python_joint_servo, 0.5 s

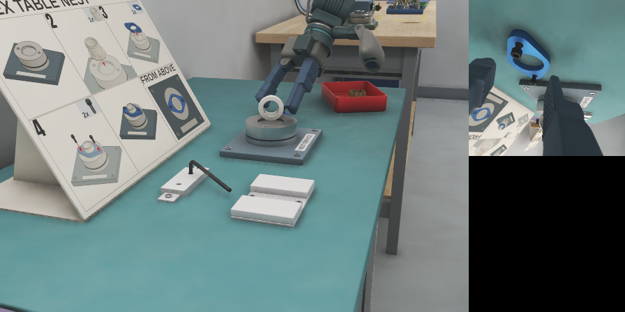R joints 11 66 82 -131 -60 41, 619 54 38, -9 69 -72, -100 -6 7, 60. Torso joints 315. Camera 19 829 297, 65 -67 -35, -72 -69 -2
arm.servo_j([0.188, 1.160, 1.427, -2.278, -1.050, 0.708])
arm.gripper.move(0.060)
torso.move(0.315)

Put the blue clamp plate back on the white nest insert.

arm.servo_j([0.177, 1.198, 1.406, -2.263, -1.033, 0.697])
